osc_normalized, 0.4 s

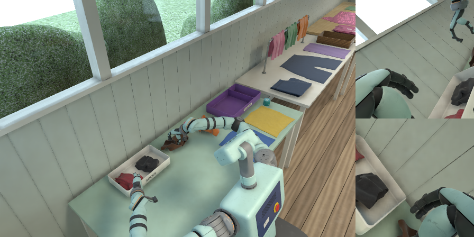R 647 -134 191, 14 2 -99, 98 17 14, 44, tips 13 11 105, 18 68 105, 3 68 105. L 564 238 206, 50 -36 -79, -65 45 -62, 52, tips 13 -7 105, 18 -72 105, 3 -72 105. Base. Camera -208 746 1267, 55 -59 -59, -76 -65 -5

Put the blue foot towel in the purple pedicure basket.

[0.000, 0.000, 0.000, 0.000, 0.000, 0.000, -0.09, 0.000, 0.000, 0.000, 0.000, 0.000, 0.000, 0.000, 0.000, 0.000, 0.000, -0.002, 0.000, 0.000, 0.000, 0.000, -0.29, 0.000, 0.000, 0.000, 0.000, 0.000, 0.000, 0.000, 0.000, 0.000, -0.083, -0.672, 0.000]
